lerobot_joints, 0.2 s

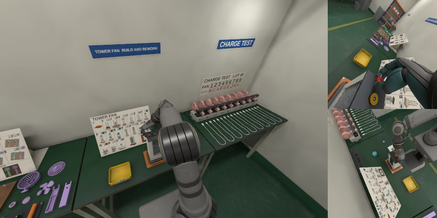R joints -33 18 -45 104 53 71 -110, 455 60 255, 1 -1 -100, 23 97 -1, 13, tips 13 25 104, 20 49 105, 5 52 105. Torso joints 569. Base. Camera 20 128 775, 75 -29 -60, -36 -93 0
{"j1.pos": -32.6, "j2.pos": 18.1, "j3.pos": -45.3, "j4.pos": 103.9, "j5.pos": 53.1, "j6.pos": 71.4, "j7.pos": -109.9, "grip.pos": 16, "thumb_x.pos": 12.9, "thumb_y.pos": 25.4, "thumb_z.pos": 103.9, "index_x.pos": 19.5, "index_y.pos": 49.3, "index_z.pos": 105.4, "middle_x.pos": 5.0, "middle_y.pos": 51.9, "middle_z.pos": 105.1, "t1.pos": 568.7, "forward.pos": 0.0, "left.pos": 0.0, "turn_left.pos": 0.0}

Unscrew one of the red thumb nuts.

{"j1.pos": -23.9, "j2.pos": 30.1, "j3.pos": -38.5, "j4.pos": 87.4, "j5.pos": 48.5, "j6.pos": 92.6, "j7.pos": -130.8, "grip.pos": 0, "thumb_x.pos": 9.7, "thumb_y.pos": 37.1, "thumb_z.pos": 100.0, "index_x.pos": 18.7, "index_y.pos": 44.5, "index_z.pos": 103.9, "middle_x.pos": 4.8, "middle_y.pos": 44.9, "middle_z.pos": 102.2, "t1.pos": 568.8, "forward.pos": 0.1, "left.pos": 0.1, "turn_left.pos": 0.0}
